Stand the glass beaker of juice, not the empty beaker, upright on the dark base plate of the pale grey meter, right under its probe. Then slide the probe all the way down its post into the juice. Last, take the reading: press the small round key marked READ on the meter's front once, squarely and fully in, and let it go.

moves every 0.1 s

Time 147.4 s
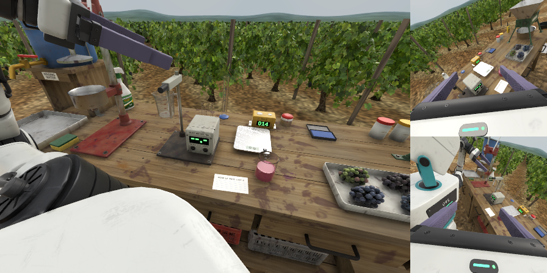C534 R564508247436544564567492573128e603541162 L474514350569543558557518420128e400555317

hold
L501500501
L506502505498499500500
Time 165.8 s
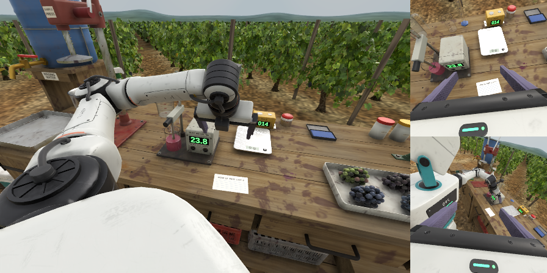C534 R564508247436543564567492573128e603541162 L518577369515579560597500475128e438540349

hold
hold
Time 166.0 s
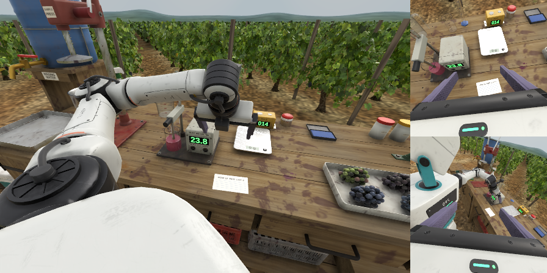C534 R564508247436543564567492573128e603541162 L518577369515579560597500475128e437540349

hold
hold
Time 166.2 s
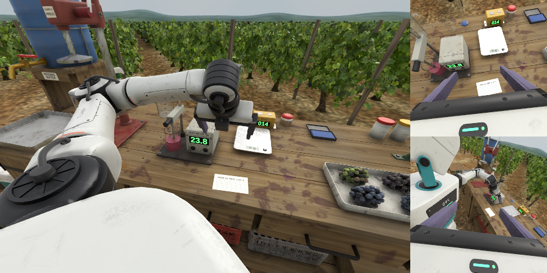C534 R564508247436543564567492573128e603541162 L518577369515579560597500475128e437540349

hold
hold
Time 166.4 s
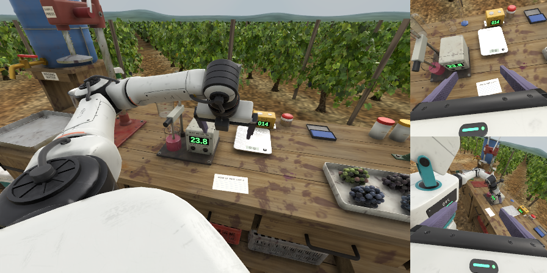C534 R564508247436543564567492573128e603541162 L518577369515579560597500475128e437540349

hold
hold
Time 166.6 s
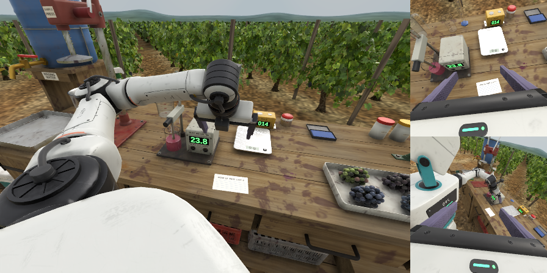C534 R564508247436543564567492573128e603541162 L518577369515579560597500475128e437540349

hold
hold
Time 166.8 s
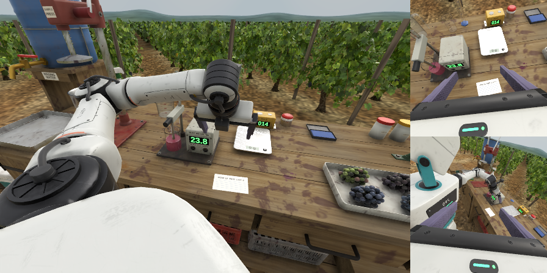C534 R564508247436543564567492573128e603541162 L518577369515579560597500475128e437540349

hold
hold
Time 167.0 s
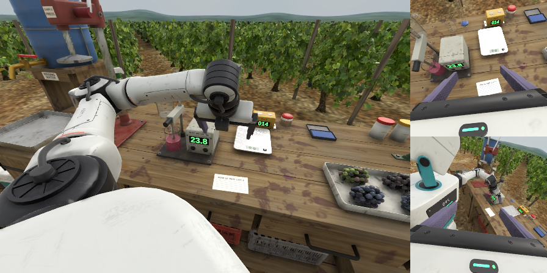C534 R564508247436543564567492573128e603541162 L518577369515579560597500475128e437540349

hold
hold
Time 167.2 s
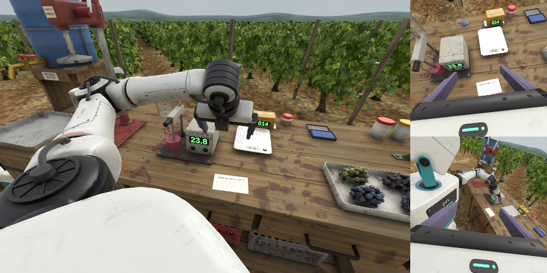C534 R564508247436543564567492573128e603541162 L518577369515579560597500475128e437540349

hold
hold
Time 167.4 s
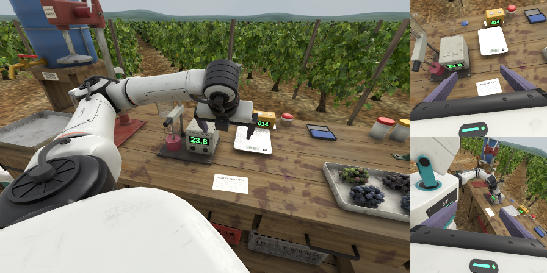C534 R564508247436543564567492573128e603541162 L518577369515579560597500475128e437540349

hold
hold
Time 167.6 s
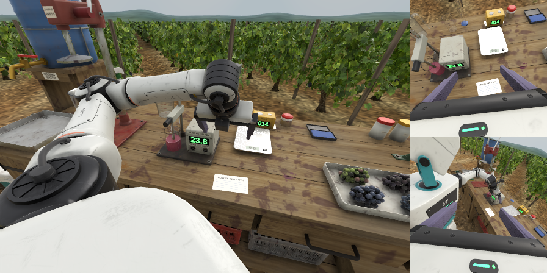C534 R564508247436543564567492573128e603541162 L518577369515579560597500475128e437540349

hold
hold
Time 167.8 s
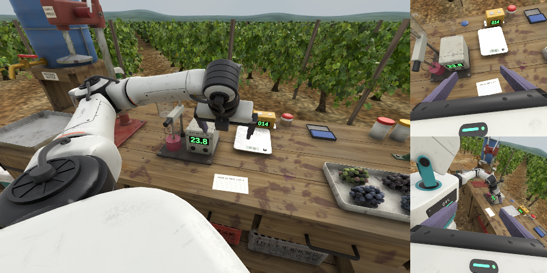C534 R564508247436543564567492573128e603541162 L518577369515579560597500475128e437540349

done
